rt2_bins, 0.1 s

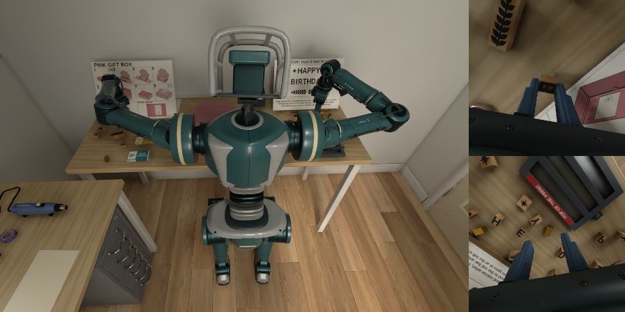R 341 -359 147, 1 0 -100, -86 50 0, 42. L 457 611 47, -1 1 -100, 86 52 0, 25. Base. Camera -561 54 801, 69 -1 -72, -3 -100 -1

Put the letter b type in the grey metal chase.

0 128 128 128 128 128 128 157 127 117 138 128 128 115 211 128 128 128
